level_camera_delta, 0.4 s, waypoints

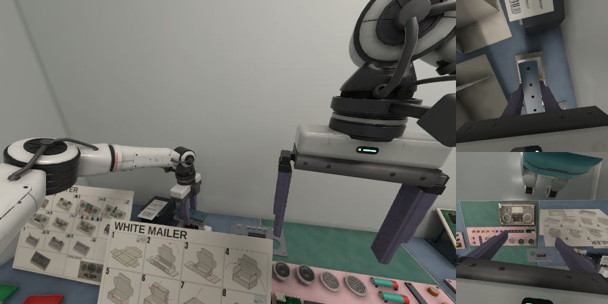R 149 211 172, 0 100 0, -95 0 30, 128. L -148 473 478, 0 100 0, 32 0 95, 39. Base. Camera 1389, 0 38 93, 100 0 0

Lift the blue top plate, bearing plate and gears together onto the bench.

R500500500 L526475486500498500490 B500500500
